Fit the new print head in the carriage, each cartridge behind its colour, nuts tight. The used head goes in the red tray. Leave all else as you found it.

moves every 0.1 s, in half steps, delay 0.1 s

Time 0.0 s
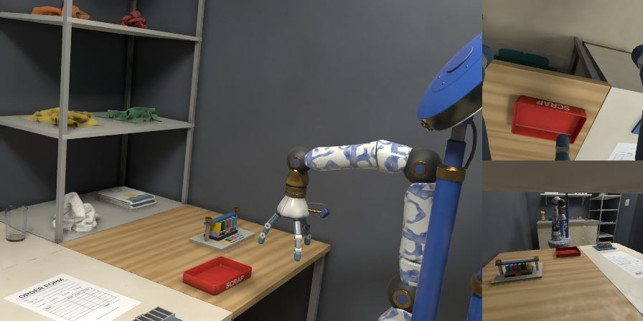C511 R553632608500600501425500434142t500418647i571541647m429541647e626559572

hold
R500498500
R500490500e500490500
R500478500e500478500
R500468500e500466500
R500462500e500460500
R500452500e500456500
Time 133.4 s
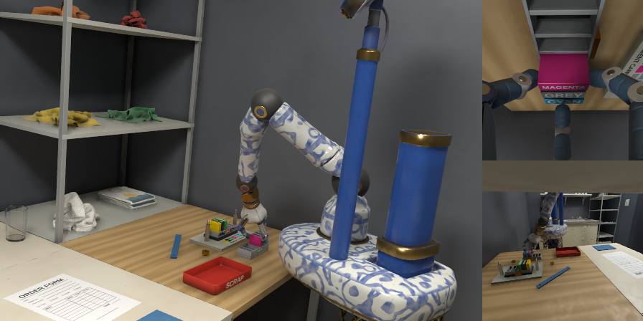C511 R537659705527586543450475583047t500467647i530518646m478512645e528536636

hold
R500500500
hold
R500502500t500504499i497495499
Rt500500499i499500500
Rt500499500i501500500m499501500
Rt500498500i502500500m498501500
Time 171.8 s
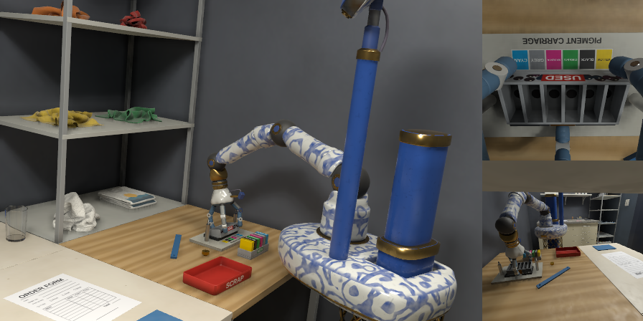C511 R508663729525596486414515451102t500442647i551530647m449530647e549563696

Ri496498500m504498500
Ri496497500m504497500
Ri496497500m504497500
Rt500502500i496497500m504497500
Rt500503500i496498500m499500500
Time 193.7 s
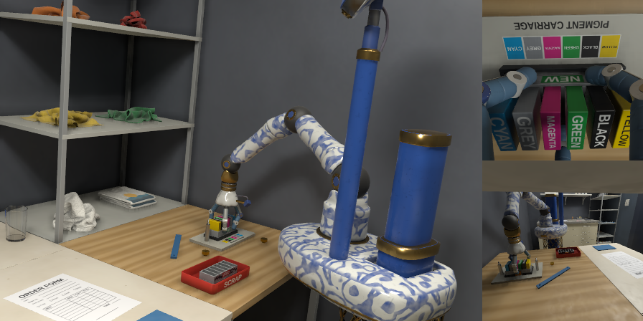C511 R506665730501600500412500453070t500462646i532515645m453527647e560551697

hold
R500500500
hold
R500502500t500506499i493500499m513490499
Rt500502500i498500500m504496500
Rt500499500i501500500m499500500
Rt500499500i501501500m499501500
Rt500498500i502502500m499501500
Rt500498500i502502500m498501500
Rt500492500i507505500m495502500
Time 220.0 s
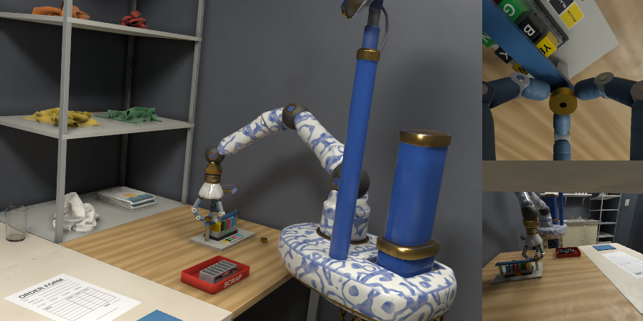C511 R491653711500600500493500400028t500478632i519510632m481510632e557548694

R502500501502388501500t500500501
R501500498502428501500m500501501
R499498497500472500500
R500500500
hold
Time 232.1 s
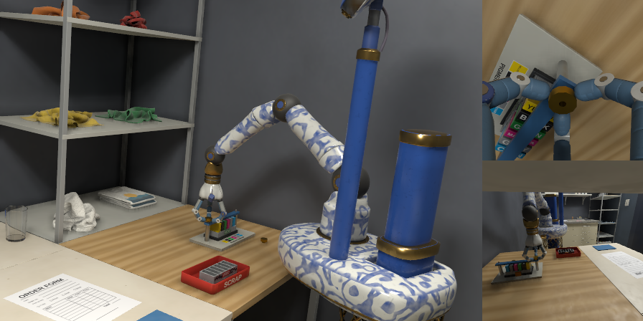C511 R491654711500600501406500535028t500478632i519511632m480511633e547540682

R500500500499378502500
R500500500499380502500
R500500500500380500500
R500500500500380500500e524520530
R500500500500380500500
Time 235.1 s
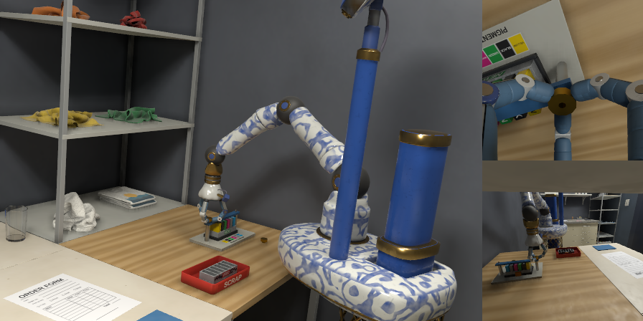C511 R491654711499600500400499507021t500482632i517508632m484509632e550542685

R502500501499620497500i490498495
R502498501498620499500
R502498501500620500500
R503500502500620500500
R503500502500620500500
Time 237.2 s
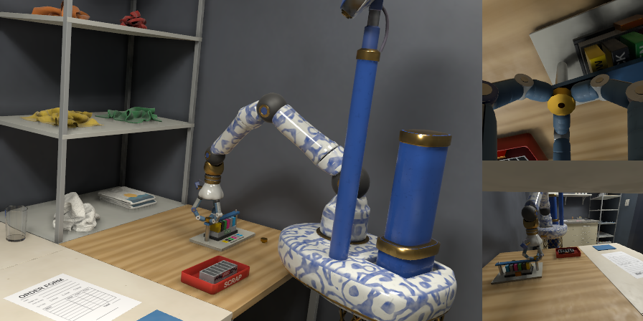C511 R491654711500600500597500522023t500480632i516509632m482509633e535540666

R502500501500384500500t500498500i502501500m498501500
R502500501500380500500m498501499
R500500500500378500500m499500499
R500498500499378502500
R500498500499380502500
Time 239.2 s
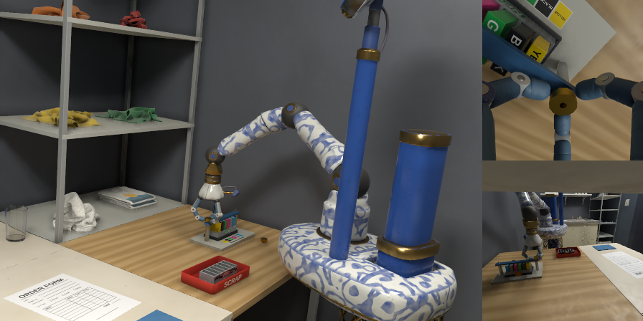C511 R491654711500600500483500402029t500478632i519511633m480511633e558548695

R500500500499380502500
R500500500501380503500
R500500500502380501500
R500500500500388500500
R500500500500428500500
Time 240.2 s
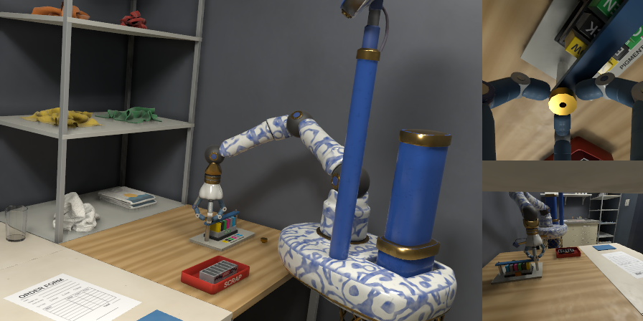C511 R491654711500600500590500457028t500478632i519511633m481511633e562555700

R500498500500506500500m504498500
R500500500500514500500t500499500i496498500m502499500
R503500499500552500500t500501499i497499498m503498498e498494496
R501500498500594500500t500505497i492496495m508495495
R500500500500616500500t500509495i488494491m513492491
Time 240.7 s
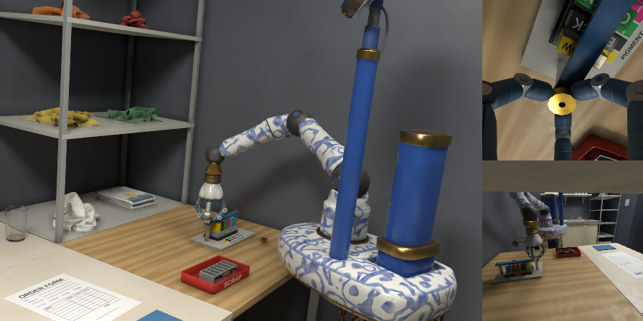C511 R491654711500600500569500427022t500481632i516508632m484510633e562553699

R498500499500620500500t500509494i487494491m513492490
R500500500500620500500t500508495
R500498500500620500500m512491491
R500498500499620497500e483484479
R499498502498622499500
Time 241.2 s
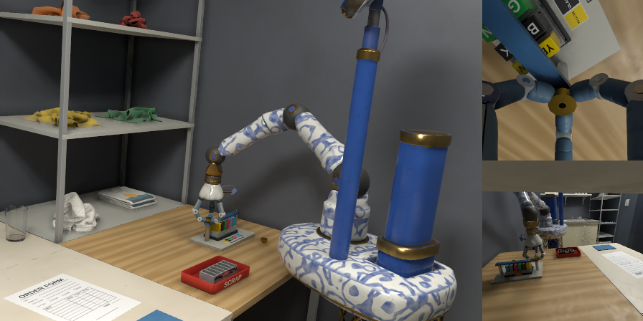C511 R491654711500600500468500405020t500482631i516507631m485510632e557547693

R499498502500622500500
R499498502501620498500
R499498502501620498500
R499498502500620500500
R501498503500620500500
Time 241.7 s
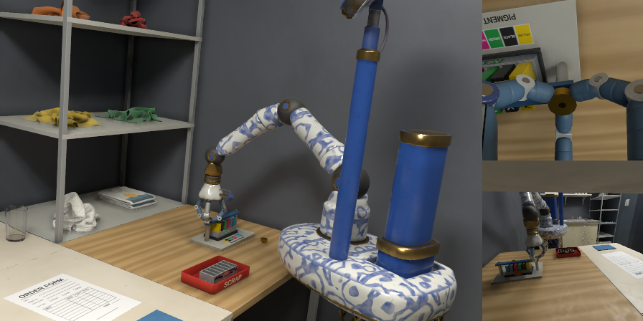C511 R491654711500600501401500484020t500482631i516507631m485510632e551542686

R501498503498620499500i487496492m511491492
R501498503498620499500
R501498503500622500500e481492478
R501498503501622498500
R503500502501620498500
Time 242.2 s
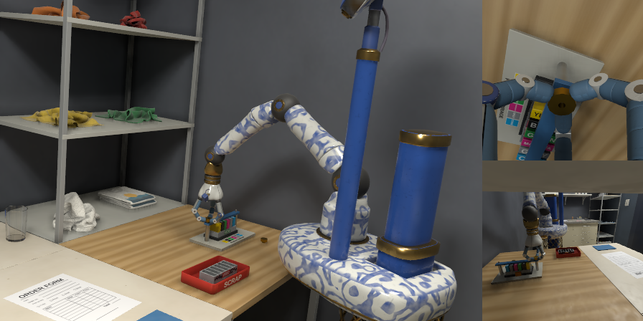C511 R491654711500600500432500573020t500482631i516507631m485510632e546540681

R503500502500620500500
R503498502500620500500
R503498502500620500500i487497492
R502500501500620500500
R502500501500620500500
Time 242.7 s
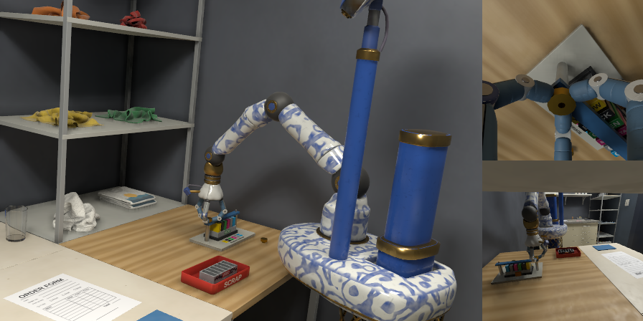C511 R491654711499600500543500590020t500482631i516507631m484510632e539539672

R503498499499612497500
R503498499501572498500
R502500501500528500500
hold
R502498501500500500500
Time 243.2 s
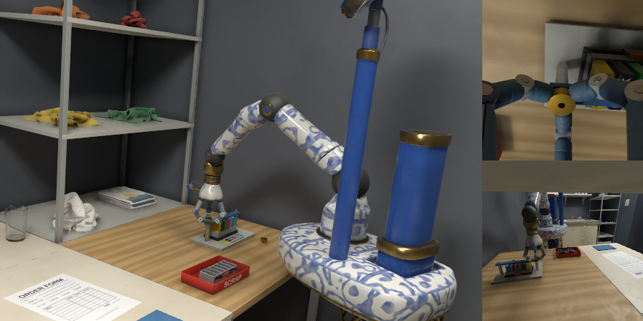C511 R491654711500600500583500556020t500482631i516507631m485510632e536540668

R503498499500506500500i487498493
R503498499500540500500
R502498501500570500500
R500500500500556500500
R500498500500524500500
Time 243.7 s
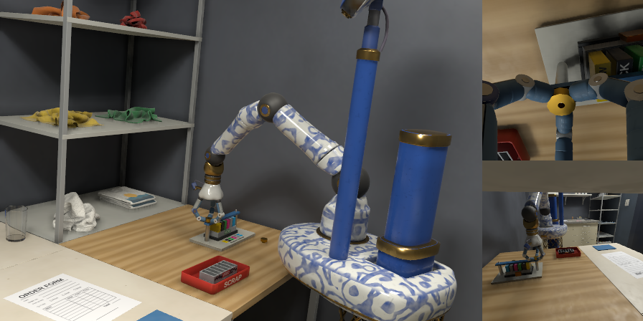C511 R491654711500600500597500525020t500482631i516507631m486511632e534540665

hold
Ri486499493m510489492
R500500500500506500500
R500500500500540500500t500509495i489495494m509488492
R500498500500570500500e490504486
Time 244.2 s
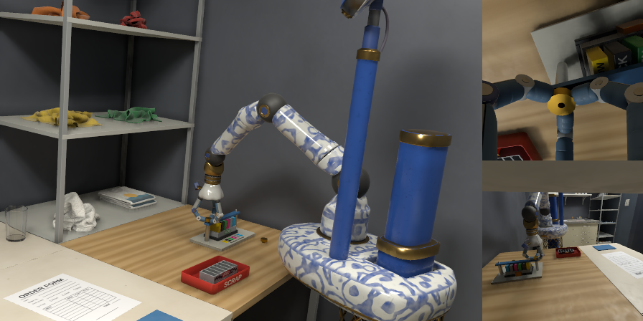C511 R491654711500600500598500519019t500482632i513510631m486511632e534540665

R500498500500556500500
R500500500500524500500
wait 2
Rt500507495i491497495m507493494
Rt500502499i497499499m502496499
Rt500499500i501500500m499500500
Rt500499500
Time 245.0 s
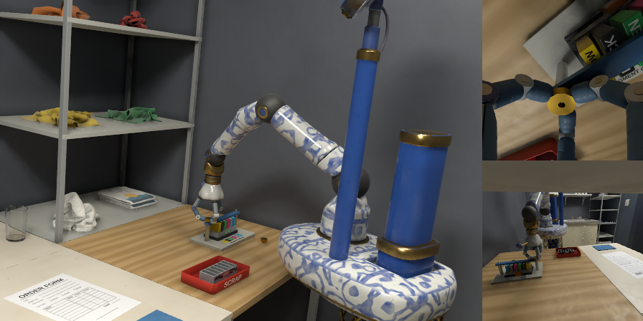C511 R491654711499600500599501488021t500481632i515509632m487513632e533541663

Rt500498500i501501500m498500500
Rt500498500i502501500m498500500
Rt500494500i506504500m494501500
Rt500493500i508505500m490502500
Rt500495500i506504500m491501500
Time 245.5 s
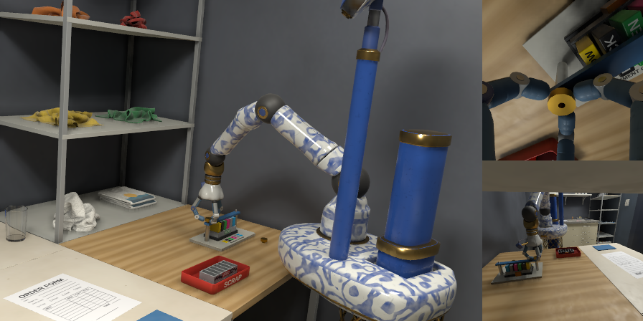C511 R491654711500600500599500487030t500476632i519511632m483514632e533541663

Rm495500500
R500496500
R500478500m500499500
R502460501
R511446505500496500500
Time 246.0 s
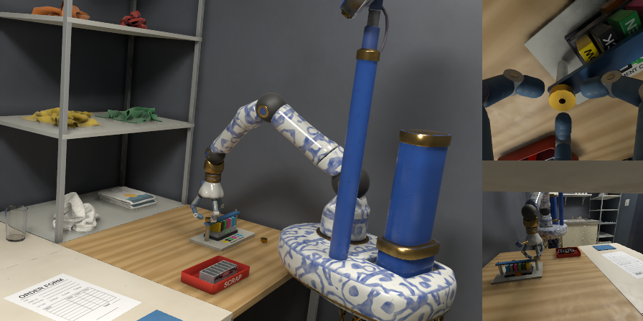C511 R491650711499600500599501487040t500472632i524514632m476514632e534538662

R521444509500484500500
R534464513500452500500
R548492517501420498500
R560510522499404497500
R566516524498400499500
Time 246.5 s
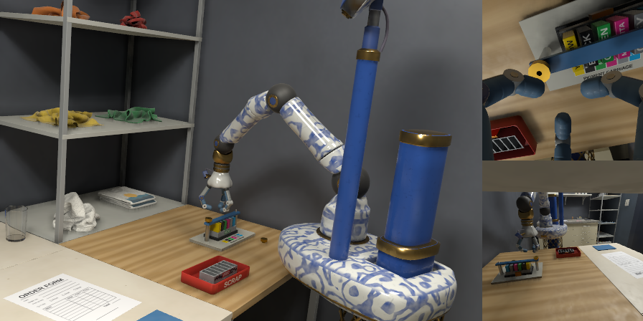C511 R499643714500600501596500528040t500472632i524514632m476514632e540532664

R567518525499400502500
R569518526499400502500
R567518525500400500500
R567518525500400500500
R567516525500400500500e559498546
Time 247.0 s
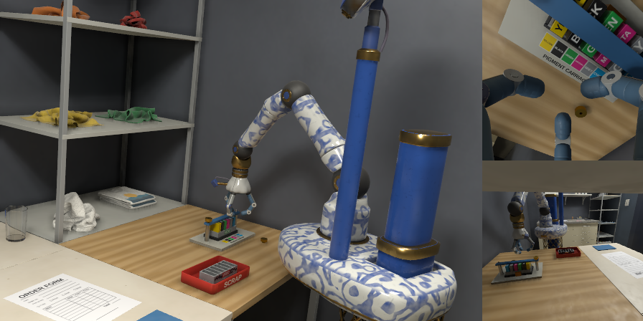C511 R517648721500600500537500593040t500472632i524514632m476514632e553529674

R569518526500400500500
R567518525500400500500
R565518526500400500500
R566518524500402500500
R561522523500404500500
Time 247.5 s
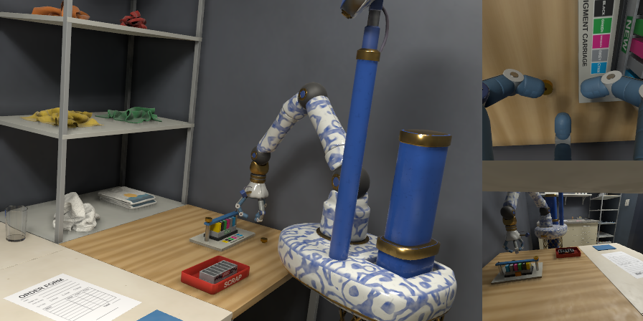C511 R534653727500600500450500586040t500472632i524514632m476514632e568529685

R552534520500418500500
R542544516500436500500
R528550509500464500500
R512546503
R503528502
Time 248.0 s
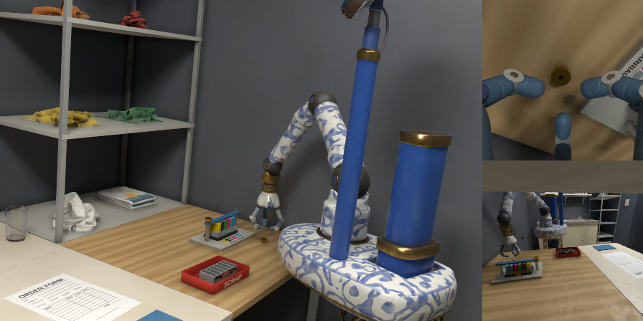C511 R545664731500600500411500546040t500472632i524514632m476514632e578536695

R500510500
hold
hold
R502516501
R502532501
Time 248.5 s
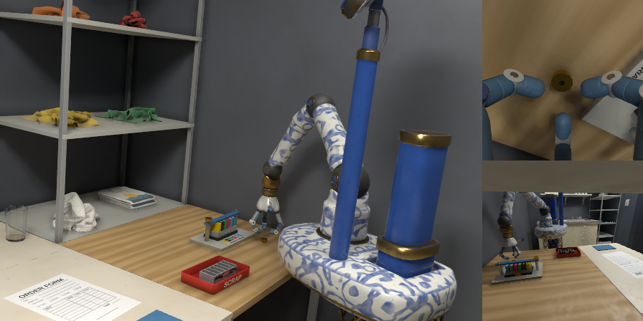C511 R546667732500600500412500547040t500472632i524514632m476514632e577538696

R501536503
R499530502
R500526500
R500524500
R501514498
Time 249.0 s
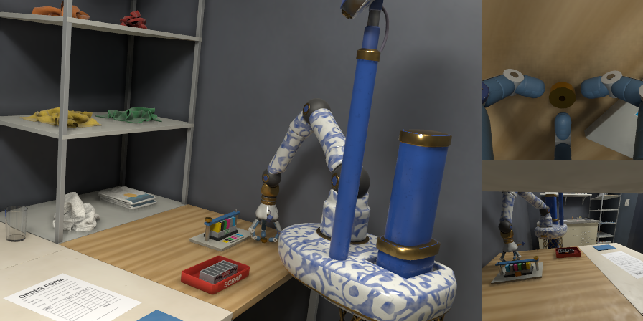C511 R546675732500600500412500547040t500472632i524514632m476514632e574544699

R500504500
R500500500
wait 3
Rt500505500i496497500m504497500
hold
hold
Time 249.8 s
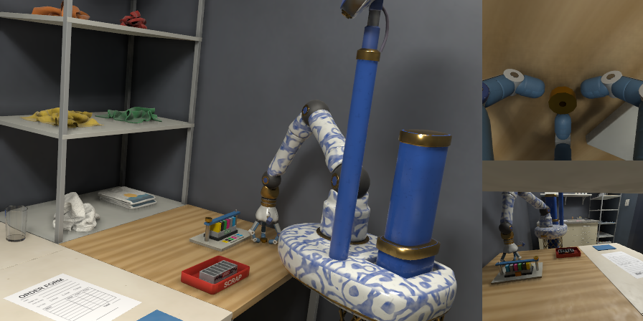C511 R546676732500600500412500547038t500473632i523514632m477514632e574544699

Rt500503500i496498500m504498500
Ri496498500m504498500
Rt500503500m504498500
Rt500503500i496498500m504498500
Rt500504500i496498500m504498500
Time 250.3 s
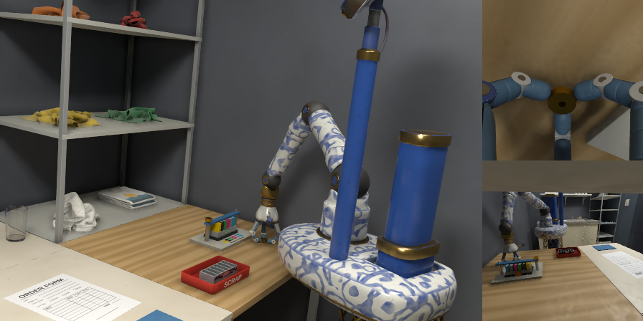C511 R546676732500600500412500547025t500479632i517510632m483510632e574544699

Rt500499500i499499500m501499500
Rt500501498i497498497m503498497
Rt500503497i494496495m506496495
Rt500505497m507496495
R500484500m506497497
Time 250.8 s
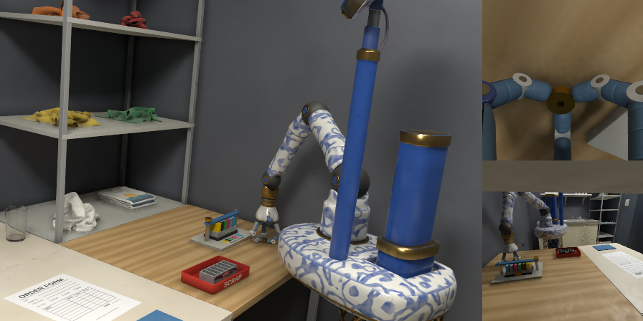C511 R546676732500600500412500547021t500480632i515509631m485509631e574544699

R500460500m505497497
R500430500
R499404502
R489400510500486500500
R477418516498462499500
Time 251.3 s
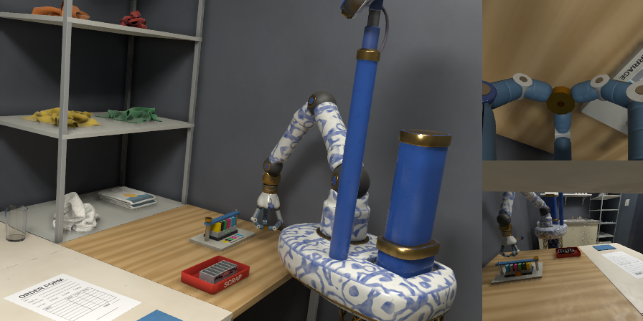C511 R545660732500600501411499546021t500480632i515509631m485509631e578535694

R467444524498434499500
R464466526500410500500
R462482528499396502500
R459490530499392502500e516538534
R456494531500392500500e509544534
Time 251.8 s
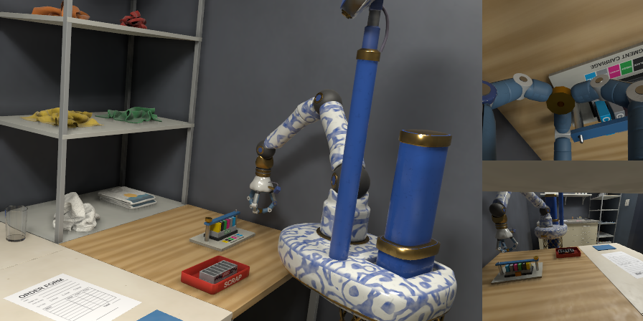C511 R536648738500600500403500476021t500480632i515509631m485509631e582534694

R455496533502392501500
R452496533502392501500
R454496534502392501500
R455496533502392501500
R455496533501392503500
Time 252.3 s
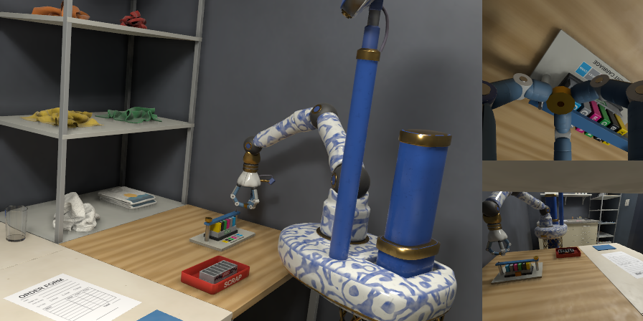C511 R525647747500600500466500406021t500480632i515509631m485509631e582546703

R460496529500404500500
R469496522502424501500
R478496515502452501500
R491498506502478501500
R499500502
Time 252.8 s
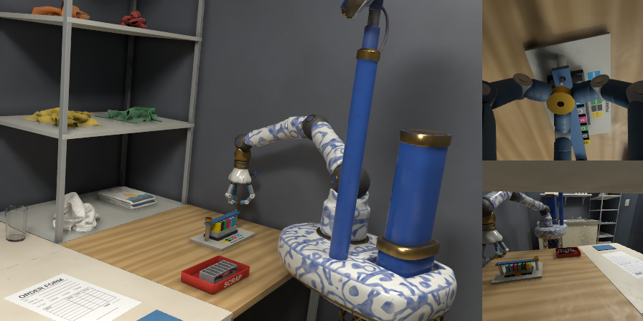C511 R516646753500600500532500405021t500480632i515509631m485509631e577557706

Rm504496497
hold
R500504500500492500500
R501512498500474500500
R501516498499462502500
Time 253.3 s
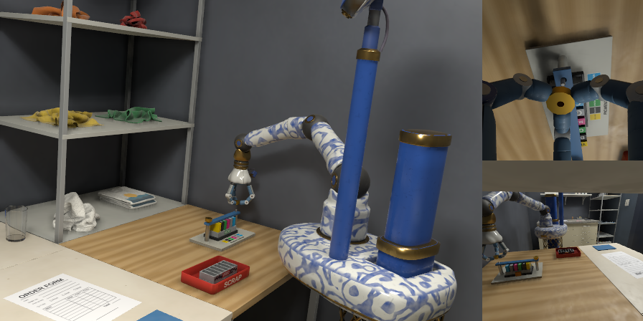C511 R516648753500600500540500408021t500480632i515509631m485508631e577558707

R501516498499458502500i496496498
R501514498500468500500
R501514498500484500500
R500510500500494500500
R500510500
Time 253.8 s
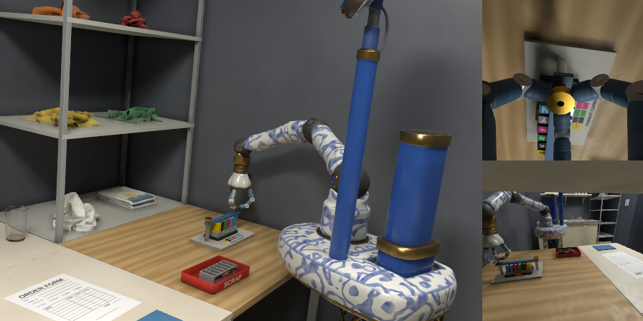C511 R517651753500600500560500420021t500480632i516508632m485508631e578560708

R500508500
hold
R500500500
hold
hold
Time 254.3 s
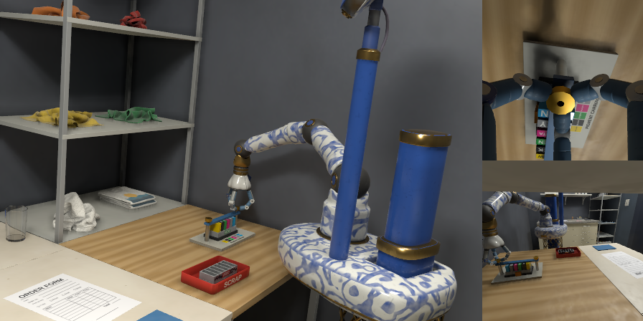C511 R517653753500600500560500420021t500480632i516508632m485508631e578561708

R500502500t500506497i494496496m506495497
R500506500500508500500
R500506500500548500500e498500499
R498502499500594500500m507495496
R498502499500618500500
R499502502499622497500
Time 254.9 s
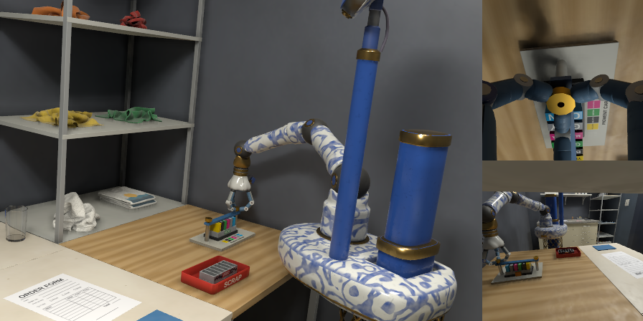C511 R516653753500600500520500402020t500480631i515508631m485509632e576559707

R499502502498622499500
R499502502500622500500e484488492
R500502500500622500500i493496496m505494496
R500502500498620499500
R500502500498620499500
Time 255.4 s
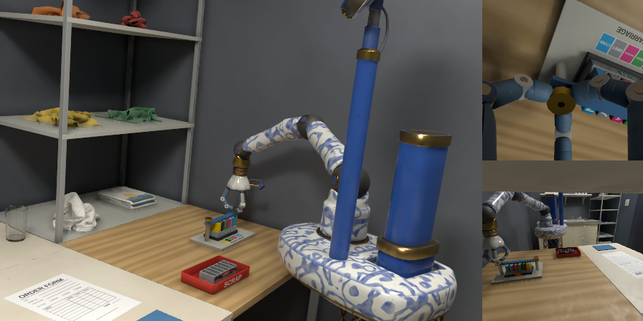C511 R516653753499600500422500438020t500481631i516508631m485509632e571555704

R501502503498622499500
R501502503498622499500
R501502503498622499500
R502502501498622499500e481494490
R502502501501622498500
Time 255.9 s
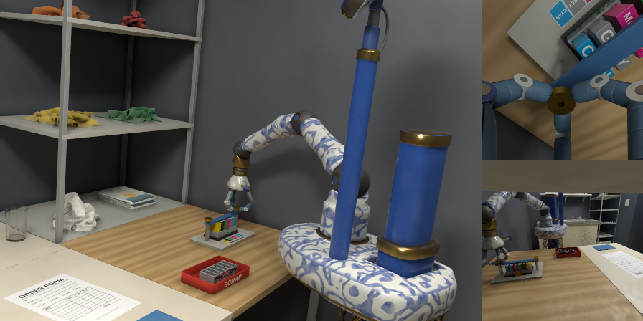C511 R516653753500600500405500531020t500480631i515508631m485509631e566553701

R502502501501622498500
R502502501500622500500
R502502501498622499500
R502502501498620499500
R503502499500620500500e482496488
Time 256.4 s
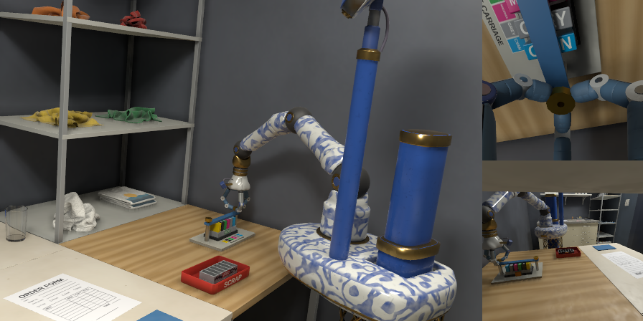C511 R516653753500600500495500600020t500480631i515508631m485508631e558551697

R503502499500622500500
R501502498500622500500
R501502498501622498500
R501502498499622497500
R500502500498622499500
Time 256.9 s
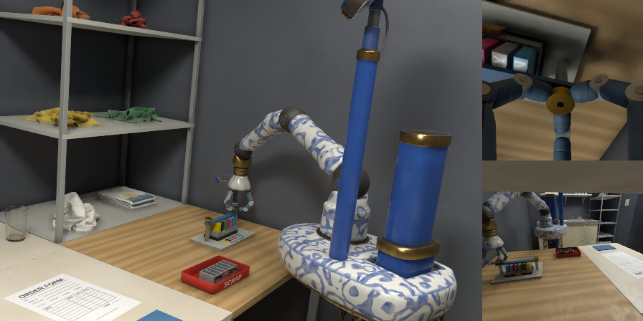C511 R517653753500600500587500550020t500480631i515508631m485508631e552551692

R500502500500620500500
R500502500501612498500
R500502500501572498500
R500502500500528500500
hold
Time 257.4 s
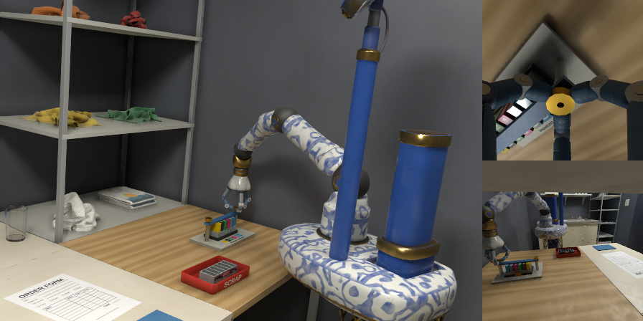C511 R517654753500600500595500468020t500480631i515509631m484508632e548551689

hold
R500502500500496500500t500503499i497498499m503497498
R500502500500486500500t500499500i499500500m501500500
R500502500500446500500i501500500m499500500e516498513
R500502500500404500500t500498500i502500500m499501500
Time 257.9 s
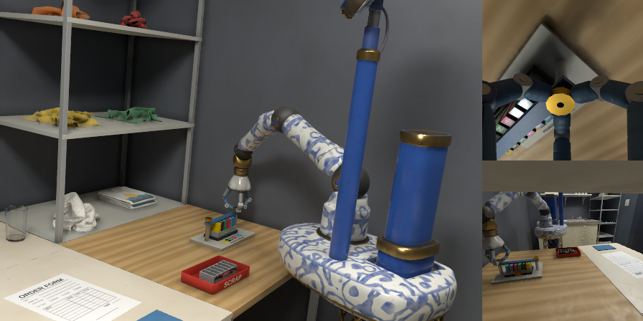C511 R517653753499600500595501469021t500480632i515509631m484508632e548551689

R500500500500382500500i502500500m499501500
R498500499500378500500m499501500
R500498500500378500500
R500500500500380500500
R498498499499380502500t500501500i500500499
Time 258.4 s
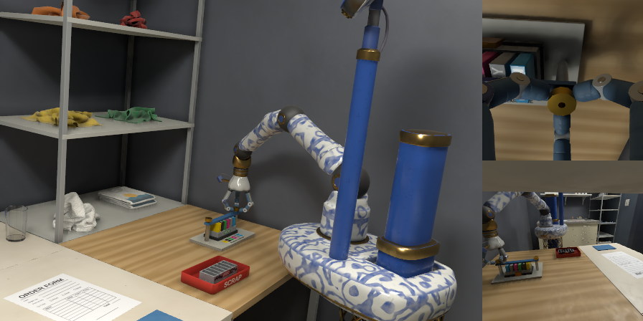C511 R517654753500600500579500562026t500478632i517510632m482510632e554550693

R500498500499380502500
R502498501499380502500i499499499
R500500500500380500500
R498500499502380501500e528506519
R500500500501378503500
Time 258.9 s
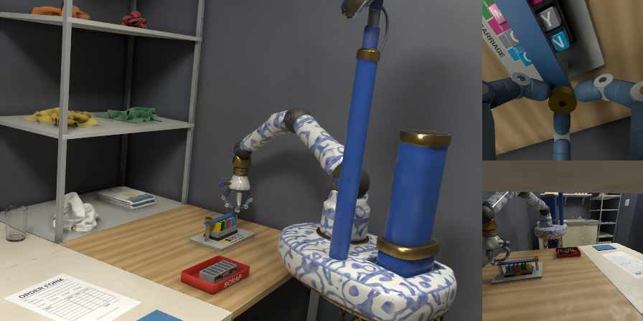C511 R516654753500600500482500598026t500478632i518511631m482510632e560551697

R500500500499380502500i499499499
R501500498500380500500
R501498498500380500500i499498499
R500498500500380500500
R500500500502380501500
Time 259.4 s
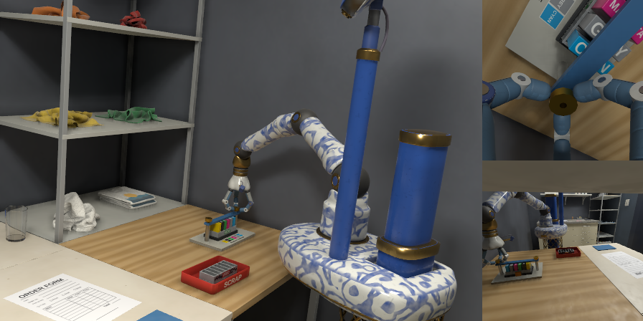C511 R516653753500600500404500529026t500478632i517510631m481510632e567553701

R500500500501380503500
R500498500499380502500
R500498500500380500500
R502500501502378501500e525518514
R500500500502378501500
